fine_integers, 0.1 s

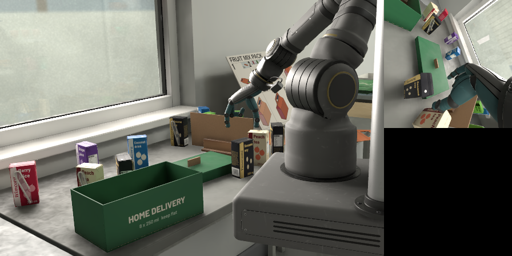R 307 -289 138, 3 -18 -98, 98 20 0, 43, tips 13 1 105, 13 77 105, 5 36 62. Base. Camera -62 855 408, 40 -89 -23, -91 -40 -4
30675,-28899,13759,18948,23209,-1762,4311,1271,101,10452,1294,7709,10534,514,3634,6228,0,0,0

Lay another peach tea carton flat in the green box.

28725,-34259,13750,20597,21460,-2271,4326,1267,113,10454,1299,7714,10532,515,3624,6211,-4,0,0
